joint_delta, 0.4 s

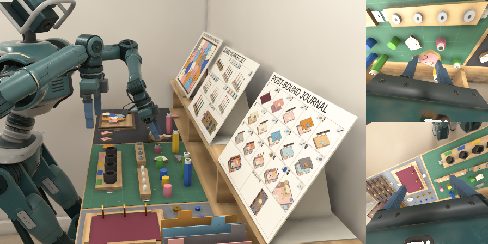R joints 111 81 -83 127 -71 109 -131, 311 -332 289, 1 0 -100, 0 100 0, 110. L joints 96 28 -112 110 -117 64 -97, 478 65 94, 40 -9 -91, 14 99 -3, 45. Torso joints 389. Base. Camera 550 -1457 652, 2 95 -31, 100 -1 2

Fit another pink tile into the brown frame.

R500500500500499500500500 L514667467641443532598494 B500500500
